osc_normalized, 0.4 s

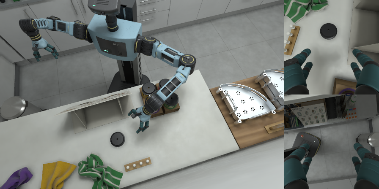R 287 -403 184, 25 12 -96, 42 -91 -1, 103, tips 19 -60 131, 19 60 132, -19 60 131, -19 -60 131. L 532 293 135, 34 -38 -86, -73 -68 1, 97, tips 19 57 131, 19 -57 131, -19 -57 131, -19 57 131. Base. Camera 764 413 1087, -39 -13 -91, -29 96 -2

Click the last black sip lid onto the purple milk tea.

[0.000, -0.002, -0.001, 0.000, 0.000, 0.000, -0.86, 0.000, 0.000, 0.000, 0.000, 0.000, 0.000, 0.000, 0.000, 0.000, 0.000, 0.000, 0.000, 0.444, -0.408, -0.201, -0.108, -0.091, -0.148, -0.75, 0.000, 0.000, 0.000, 0.000, 0.000, 0.000, 0.000, 0.000, 0.000, 0.000, 0.000, 0.000, 0.000, 0.000, 0.000]
